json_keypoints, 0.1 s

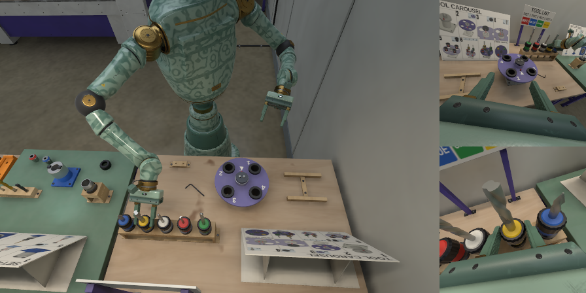R 471 -609 137, 55 -60 -57, -74 -67 0, 49. L 497 17 253, 42 -81 -40, -89 -46 0, 75. Base. Camera 876 -550 971, -47 36 -81, 64 77 -3
{"right": {"points": [404.3, -536.4, 206.3, 495.9, -585.7, 137.5, 445.4, -632.0, 137.4]}, "left": {"points": [447.5, 114.7, 301.5, 455.2, -4.7, 253.3, 539.7, 38.7, 252.8]}, "base": [0.0, 0.0, 0.000]}

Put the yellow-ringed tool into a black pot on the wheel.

{"right": {"points": [404.8, -536.0, 205.5, 492.6, -589.1, 136.7, 449.3, -628.7, 137.0]}, "left": {"points": [447.5, 114.7, 301.5, 455.2, -4.7, 253.2, 539.7, 38.7, 252.7]}}
